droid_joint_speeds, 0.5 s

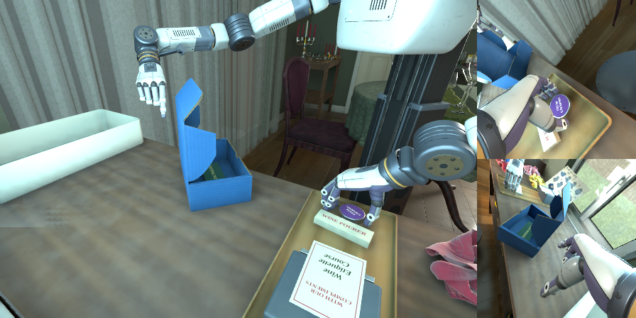R joints 60 25 -53 45 100 -81 -81, 641 -164 883, -5 14 -99, 1 99 14, 69, tips 15 -11 124, 15 104 124, 6 44 74, -10 40 66, -21 39 59. L joints 0 76 -56 121 61 -21 -29, 267 245 749, 0 0 -100, -39 92 0, 62, tips 15 -8 124, 21 -86 126, 4 -85 125, -12 -86 122, -26 -84 111. Torso joints 735. Camera 632 576 1099, -26 -84 -47, -96 29 2

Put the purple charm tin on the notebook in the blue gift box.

[0.00, 0.00, 0.00, 0.00, 0.00, 0.00, 0.00, 0.28, 0.000, 0.000, 0.000, 0.000, 0.000, 0.000, 0.000, 0.000, 0.000, 0.000, 0.000, 0.000, 0.000, 0.000, 0.000, 0.00, 0.00, 0.00, 0.00, 0.00, 0.00, 0.00, 0.56, 0.002, -0.030, -0.002, 0.000, 0.016, -0.001, 0.000, 0.012, 0.000, 0.000, 0.018, 0.000, 0.000, 0.017, 0.000, 0.000]
